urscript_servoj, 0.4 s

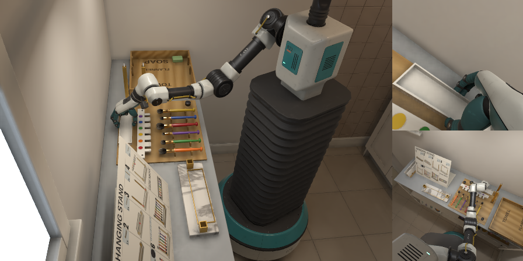R joints 42 4 62 -12 -67 24, 654 -305 25, 0 0 -100, 91 -41 0, 50, tips 15 16 124, 23 80 125, 6 81 125, -10 40 62, -21 39 57. Torso joints 345. Base. Camera 1001 764 1016, -41 -61 -68, -86 51 6
servoj([0.7263, 0.0655, 1.0736, -0.2012, -1.1665, 0.4119])
rq_move(124)
set_thumb([0.015, 0.016, 0.124])
set_index([0.023, 0.080, 0.125])
set_middle([0.006, 0.081, 0.125])
set_ring([-0.010, 0.040, 0.062])
set_little([-0.021, 0.039, 0.057])
set_torso([0.345])
set_base([0.000, 0.000, 0.0000])

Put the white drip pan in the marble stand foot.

servoj([0.7399, 0.0662, 1.1340, -0.1953, -1.2380, 0.3952])
rq_move(164)
set_thumb([0.016, 0.029, 0.122])
set_index([0.023, 0.072, 0.124])
set_middle([0.006, 0.073, 0.123])
set_ring([-0.010, 0.040, 0.058])
set_little([-0.020, 0.041, 0.054])
set_base([0.000, 0.000, 0.0007])
